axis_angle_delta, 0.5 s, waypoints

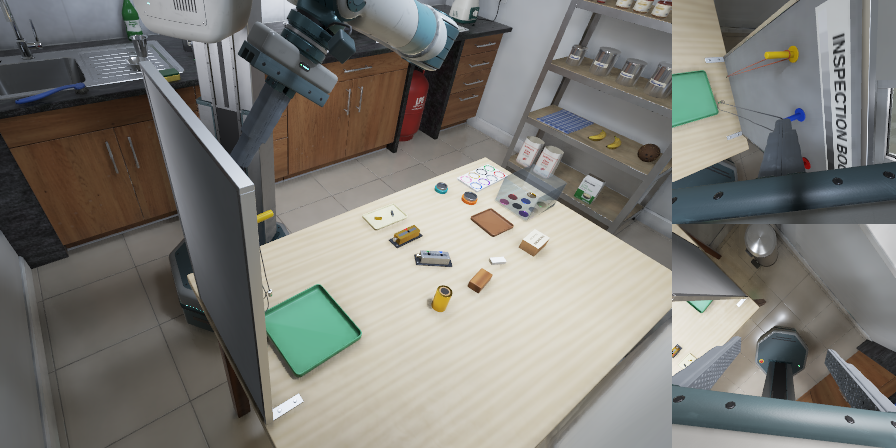R 520 52 650, 0 0 -100, 0 -100 0, 128. L 618 455 483, 46 -35 -82, 65 -49 58, 0. Camera 1044 713 796, -72 -18 -67, -31 95 7

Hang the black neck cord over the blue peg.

right position: -0.1 0.0 0.0; rotation: 0.84 -0.54 0.04 0.1
left position: 2.0 -1.5 -0.4; rotation: 0.95 0.27 0.13 0.5; gripper: 0.0
